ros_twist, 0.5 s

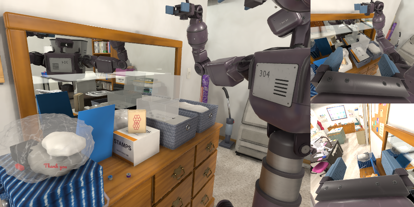R 431 -393 775, 79 61 -8, 62 -79 4, 94. L 307 -1 710, 21 -97 -12, -97 -20 -11, 94. Camera 610 611 518, -8 -97 -24, -100 8 2

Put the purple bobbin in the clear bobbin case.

right_twist: {linear: {x: 0.078, y: 0.003, z: -0.061}, angular: {x: 0.17, y: 0.27, z: -0.03}}
right_gripper: {position: 0.094}
left_twist: {linear: {x: 0.000, y: 0.000, z: 0.000}, angular: {x: 0.00, y: 0.00, z: 0.00}}
left_gripper: {position: 0.094}
